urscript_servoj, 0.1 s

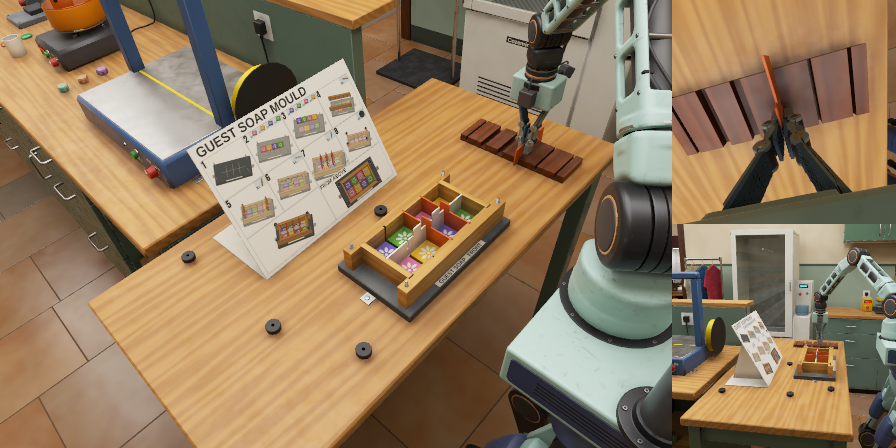R joints 54 48 8 88 -9 45 47, 396 -417 41, 0 0 -100, -100 -1 0, 2. Torso joints 412. Base. Camera -33 522 774, 56 -44 -70, -69 -72 -10
servoj([0.9507, 0.8294, 0.1462, 1.5428, -0.1522, 0.7852, 0.8221])
rq_move(252)
set_torso([0.412])
set_base([0.000, 0.000, 0.0000])

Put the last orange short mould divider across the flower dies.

servoj([0.9502, 0.8061, 0.1480, 1.5485, -0.1473, 0.8026, 0.8210])
rq_move(255)
